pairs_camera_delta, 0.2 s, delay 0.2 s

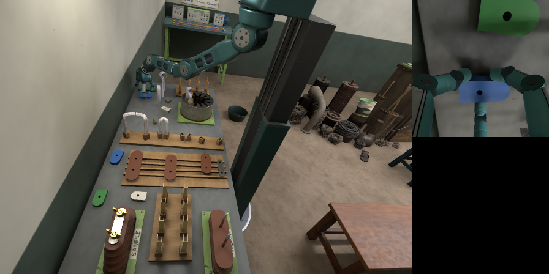R -385 -276 1293, -15 75 65, 92 34 -18, 42, tips 0 -23 152, 21 12 153, -36 21 154. Base. Camera 699, 16 -75 -64

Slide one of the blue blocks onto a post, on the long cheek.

position x=+17 y=+4 z=-83 rotation rx=+17.0 ry=+5.2 rz=-6.7 grip=-15 thumb thumb_x=+0 thumb_y=+3 thumb_z=-1 index index_x=-1 index_y=-1 index_z=+0 middle middle_x=+6 middle_y=-4 middle_z=-1 | base forward=+0 left=+0 turn_left=+0.0
